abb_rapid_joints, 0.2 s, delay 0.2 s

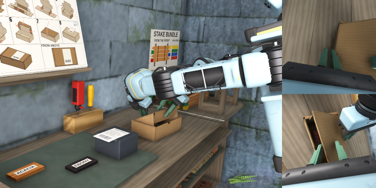R joints 97 18 -92 100 48 -72 0, 532 13 109, 48 20 -86, 88 -9 47, 38. L joints 93 10 -84 47 103 -57 -68, 642 6 67, 9 -56 -82, -99 4 -14, 11. Torso joints 457. Base. Camera -93 1075 466, 56 -79 -23, -81 -59 6
T_ROB_R: MoveAbsJ [96.6,18.1,-91.9,99.6,47.8,-71.6,0.2], vmax, fine, tool0;
T_ROB_R: g_MoveTo 38.5;
T_ROB_L: MoveAbsJ [92.8,10.2,-83.9,47.0,103.4,-57.0,-68.3], vmax, fine, tool0;
T_ROB_L: g_MoveTo 11.0;
Set_torso [456.5];
Set_base [0.0,0.0,0.0];

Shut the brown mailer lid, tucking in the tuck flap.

T_ROB_R: MoveAbsJ [95.0,17.9,-91.9,98.4,49.8,-70.9,-0.9], vmax, fine, tool0;
T_ROB_R: g_MoveTo 38.1;
T_ROB_L: MoveAbsJ [92.8,10.2,-83.9,47.0,103.6,-57.3,-68.4], vmax, fine, tool0;
T_ROB_L: g_MoveTo 11.8;
